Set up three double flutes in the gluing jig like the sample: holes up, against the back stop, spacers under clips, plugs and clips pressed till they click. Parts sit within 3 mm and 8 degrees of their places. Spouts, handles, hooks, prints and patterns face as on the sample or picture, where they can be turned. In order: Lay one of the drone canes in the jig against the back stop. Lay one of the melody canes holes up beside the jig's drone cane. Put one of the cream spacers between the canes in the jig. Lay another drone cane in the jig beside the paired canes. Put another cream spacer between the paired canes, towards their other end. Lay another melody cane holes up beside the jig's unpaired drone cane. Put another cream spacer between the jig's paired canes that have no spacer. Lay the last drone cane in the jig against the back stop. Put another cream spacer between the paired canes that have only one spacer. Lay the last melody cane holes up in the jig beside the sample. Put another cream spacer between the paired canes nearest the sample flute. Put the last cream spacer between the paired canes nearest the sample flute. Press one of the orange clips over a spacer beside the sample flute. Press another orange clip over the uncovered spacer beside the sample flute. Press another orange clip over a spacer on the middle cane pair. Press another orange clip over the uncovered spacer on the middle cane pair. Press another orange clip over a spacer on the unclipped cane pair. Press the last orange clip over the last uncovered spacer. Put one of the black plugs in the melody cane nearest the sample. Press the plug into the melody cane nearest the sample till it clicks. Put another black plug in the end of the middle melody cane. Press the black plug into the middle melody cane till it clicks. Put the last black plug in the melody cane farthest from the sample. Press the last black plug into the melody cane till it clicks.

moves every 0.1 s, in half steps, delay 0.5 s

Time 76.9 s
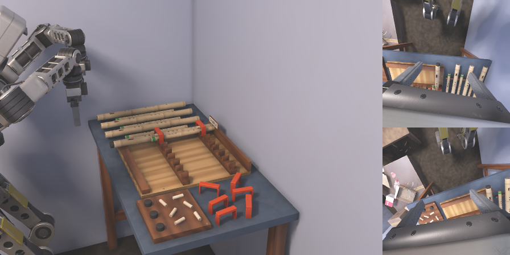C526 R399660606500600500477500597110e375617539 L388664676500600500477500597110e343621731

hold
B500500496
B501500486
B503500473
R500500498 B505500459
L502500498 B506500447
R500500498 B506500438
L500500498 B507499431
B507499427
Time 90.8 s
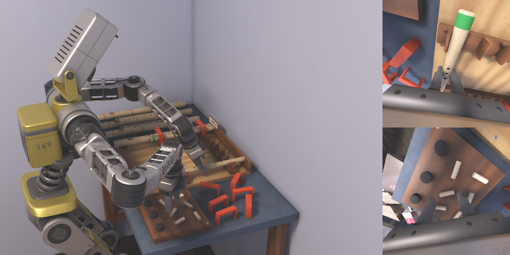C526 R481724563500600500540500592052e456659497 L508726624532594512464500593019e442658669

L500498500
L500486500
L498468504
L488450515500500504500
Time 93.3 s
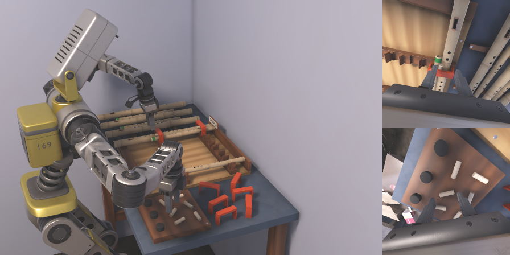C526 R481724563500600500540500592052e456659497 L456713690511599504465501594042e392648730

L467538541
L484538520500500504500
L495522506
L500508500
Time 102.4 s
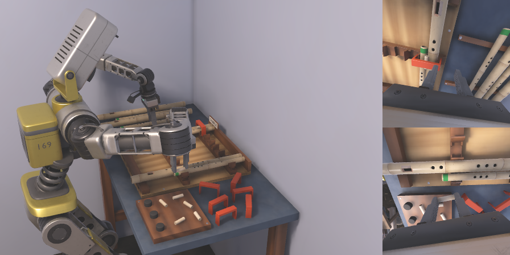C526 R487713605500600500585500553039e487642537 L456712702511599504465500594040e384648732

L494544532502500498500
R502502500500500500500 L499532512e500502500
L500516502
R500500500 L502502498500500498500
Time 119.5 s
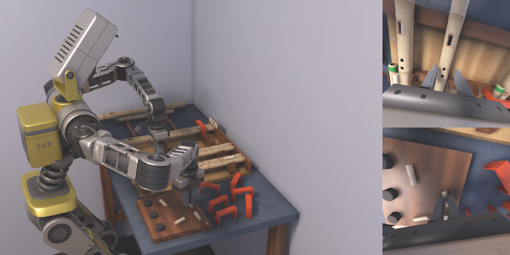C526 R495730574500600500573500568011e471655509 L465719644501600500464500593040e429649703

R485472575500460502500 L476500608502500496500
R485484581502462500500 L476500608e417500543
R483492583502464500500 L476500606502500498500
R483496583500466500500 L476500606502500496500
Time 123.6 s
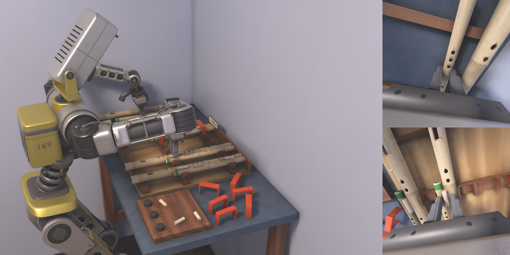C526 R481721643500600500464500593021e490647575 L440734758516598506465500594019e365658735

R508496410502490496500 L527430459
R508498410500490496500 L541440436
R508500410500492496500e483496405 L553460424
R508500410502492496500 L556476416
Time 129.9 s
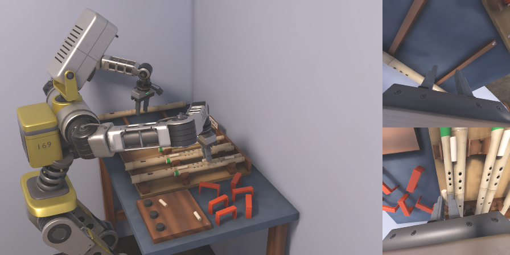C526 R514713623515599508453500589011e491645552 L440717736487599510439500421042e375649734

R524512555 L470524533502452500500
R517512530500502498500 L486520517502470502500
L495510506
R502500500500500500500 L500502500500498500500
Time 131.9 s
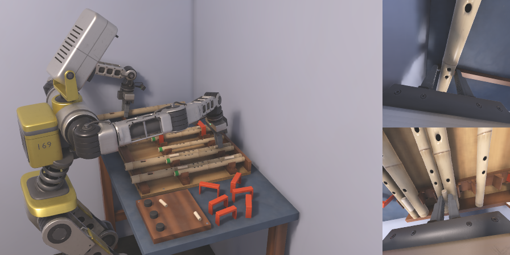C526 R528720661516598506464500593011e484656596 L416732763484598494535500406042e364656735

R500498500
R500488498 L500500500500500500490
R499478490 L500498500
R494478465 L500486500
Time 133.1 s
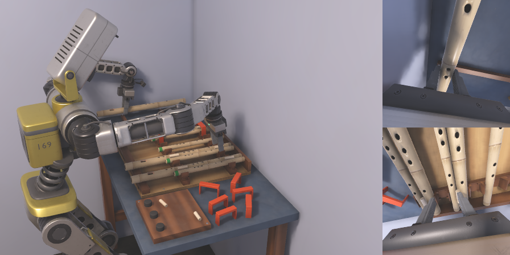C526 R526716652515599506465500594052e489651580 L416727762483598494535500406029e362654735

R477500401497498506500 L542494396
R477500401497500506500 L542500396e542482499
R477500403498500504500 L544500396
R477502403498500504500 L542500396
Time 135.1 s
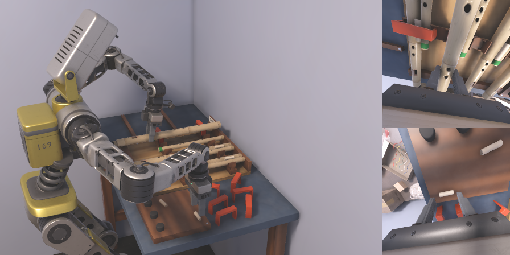C526 R503724559501600500461500592052e461657500 L455715664483598494536501407029e414642717

R500514502500500502500 L500512502
R498530502 L500526502
R500532500 L502536502
R500524498 L502536500
R500514500 L500530500
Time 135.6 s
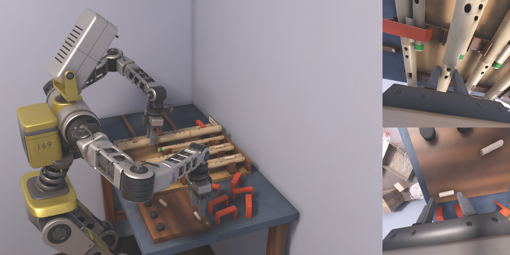C526 R503724559501600500461500592052e461657500 L455718663484598494536500407029e415644716

L500522500
L504510500
L508504503
L508500503
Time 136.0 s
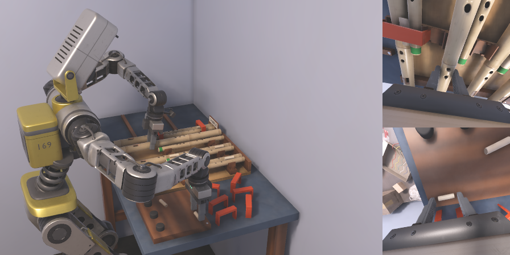C526 R503729559500600500461500592052e462658501 L456723664484598494536500407029e416646716

Le502492496
hold
hold
L500500500
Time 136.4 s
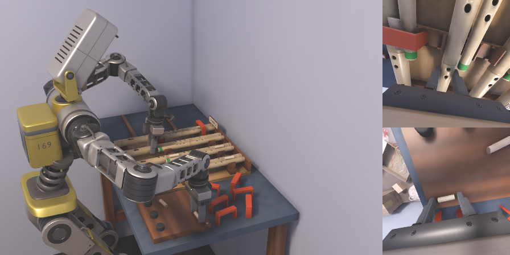C526 R502731559500600500461500592052e463658501 L456727664484598494536500407029e417649716

hold
hold
hold
R500500500500500500481 L502500500500500500511
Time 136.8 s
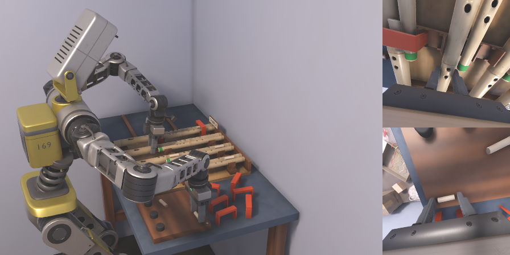C526 R502730559500600500461500592052e463658501 L456727664483598494536500407029e418648715

hold
hold
hold
hold
R500500500500500500493 L500492500
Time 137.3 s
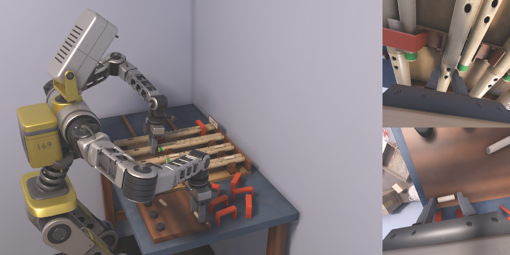C526 R502730559500600500461500592052e463658501 L456727664483598494536500407029e417648715

R500498500500500500504 L502480502
R500488500 L502462502
R500472500500504500500 L502448502
R497452512500518500500 L497434508
R492434531500534500500 L492426519
R483438558500544500500 L486430539
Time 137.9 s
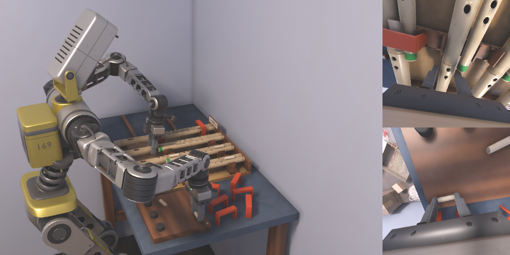C526 R502730559500600500461500592039e463658501 L456727664483598494536500407040e417648715

R474452584500548500500 L478442556
R471472597500546500500 L474458569
R470484603500544500500e562470572 L471472577
R470494605502542502500e559466579 L469484579
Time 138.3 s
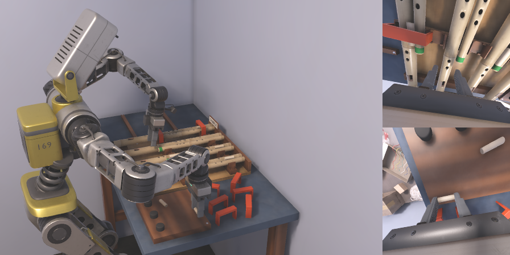C526 R502725560500600500467500594039e462657501 L456716665484598494536500407040e415643716

R470498605502540500500 L469494581
R470500605502540500500 L468498583
R470500605502540500500 L468500583e437510523
R470500605500540500500 L469502581e442508517
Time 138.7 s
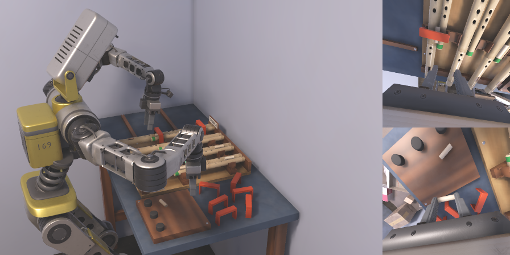C526 R498714576500600500499500600039e471653509 L452703676484598494536500407040e404638722

R470500605500540500500 L469502579e446510514
R468500605502540500500 L472504573e452510511
R468500605502540500500 L474506566
R470500605502540500500 L480510548
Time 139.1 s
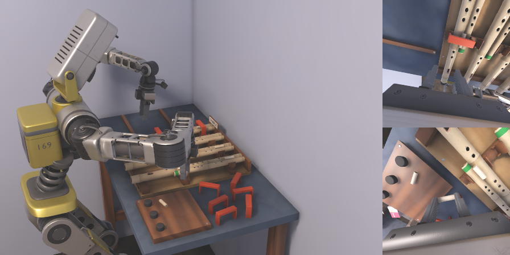C526 R492713596500600500525500597039e484647528 L446701691484598494536500407040e390640729

R470500603500540500500 L488512531
R470500603500540498500 L494508515
R470502605502538498500
R471504599502538500500
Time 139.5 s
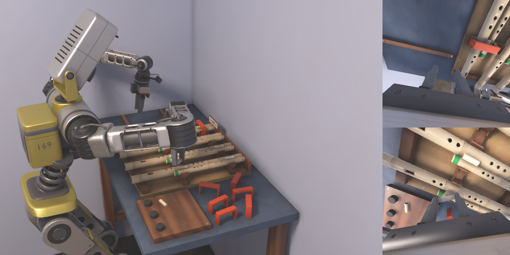C526 R485713621499600500556501583039e490644551 L439702710484598494536500407040e379642732

R473506592502536500500e468500589 L500500500
R480508572502530500500e472506569
R486512549500522498500e479510546
R495510524500514498500e489508523
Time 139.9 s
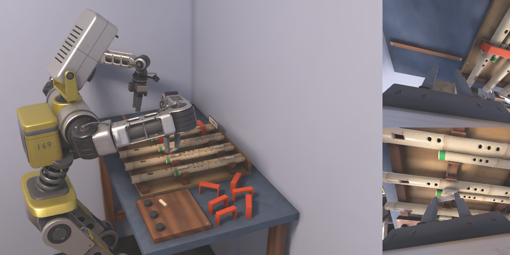C526 R478713644500600500578501563039e490644574 L436704718484598494536500407040e374644733

Re497502506
hold
hold
R500512500
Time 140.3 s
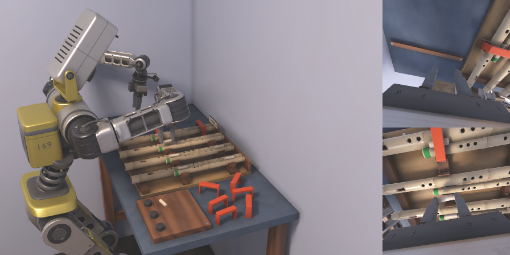C526 R472715663499600500591500541039e484645593 L436704718484598494536500407040e374644733

R500524500500498502500
R500526500
R500518500
R500510500
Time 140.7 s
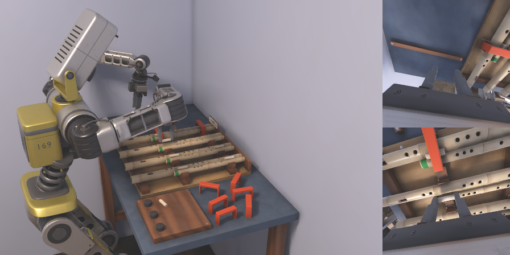C526 R472716666500600500594500535039e482646596 L436704718484598494536500407040e374644733

hold
hold
hold
R500500500500500500510
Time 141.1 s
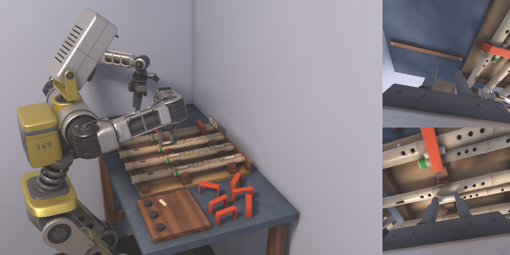C526 R472719666499600500593500536039e483649597 L436704718484598494536500407040e374644733

hold
hold
hold
R500492498
R501482494
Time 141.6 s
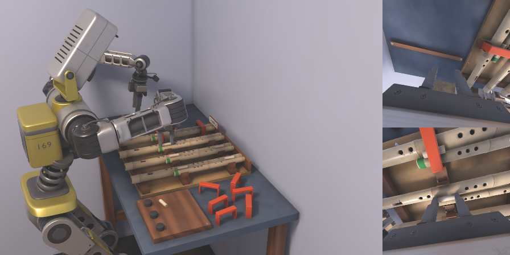C526 R472721666499600500593500536039e483649597 L436704718484598494536500407040e374644733

R501476476504498500500
R500482446508496503500
R501488418507494505500
R501494403507492507500
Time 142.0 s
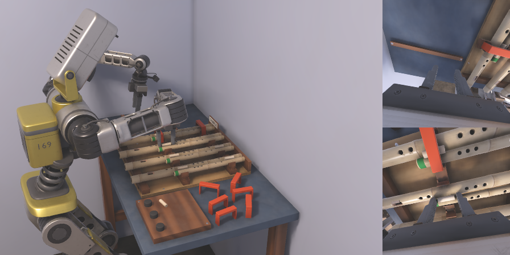C526 R472721666499600500593500536049e483649597 L436704718484598494536500407040e374644733

R502498398509492505500
R502500396509492505500e516494381
R500500395507492507500
R500498395507492507500
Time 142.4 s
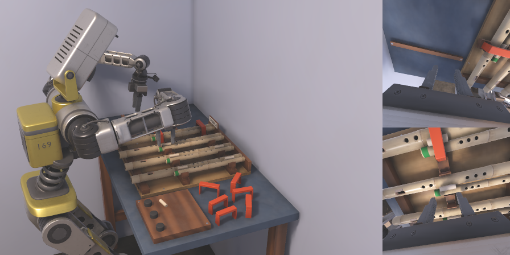C526 R472717658498600504593500538049e486647590 L436704718484598494536500407040e374644733

R500500393507494505500
R500500395509494505500
R502500396507492505500
R502502396507492505500
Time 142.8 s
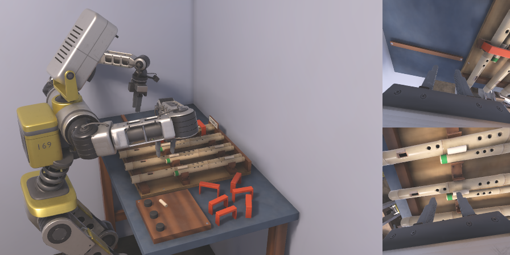C526 R472716639495599510590500543049e491645565 L436704718483598494536500407040e374644733

R502502396507492507500
R500506395509492507500
R501512400509492505500
R500522407507492505500
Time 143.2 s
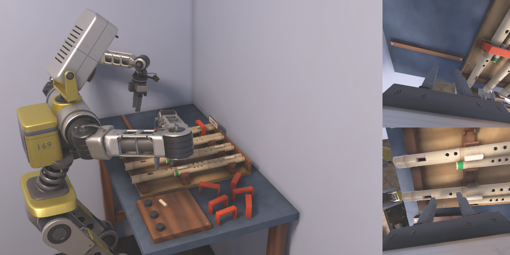C526 R472716614490598518588501548049e488648537 L436704718484598494536500407040e374644733

R500528430507494505500
R501532460506494505500
R500526482
R501514494
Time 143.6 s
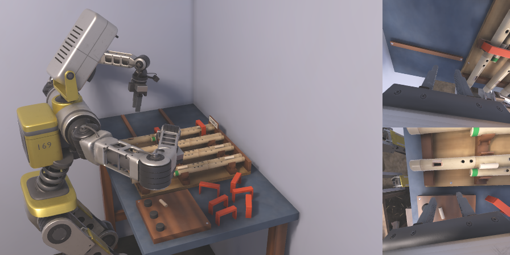C526 R472716594485596523585501553049e472654510 L436704718484598494536500407040e374644733

hold
hold
R502500502500500500476
hold
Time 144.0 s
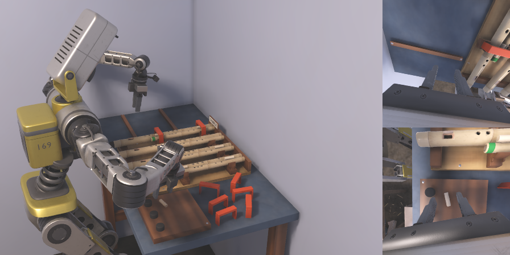C526 R472722579481594528582500557049e457659497 L436704718484598494536500407040e374644733

R500500500
hold
R500502500
R500514500
R500528500
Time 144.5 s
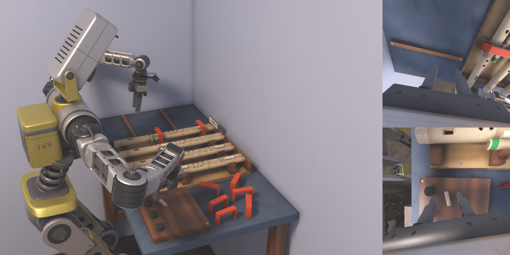C526 R472724578480594528582500558049e456660497 L436704718484598494536500407040e374644733

R500532500
R500526500
R500514500
R500504500
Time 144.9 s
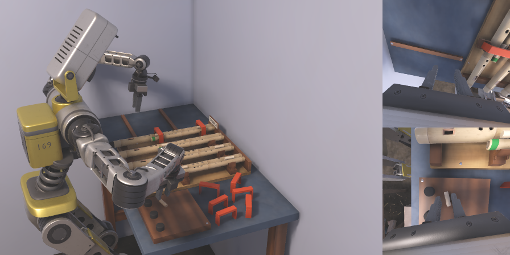C526 R472724578480594528582500558025e456660497 L436704718484598494536500407040e374644733

hold
hold
R500500500500500500483
hold
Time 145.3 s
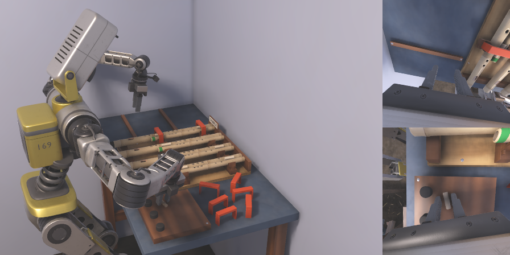C526 R472730578480594528582500558025e458660498 L436704718484598494536500407040e374644733

hold
hold
hold
R500500500500500500496
R500490500500502500504
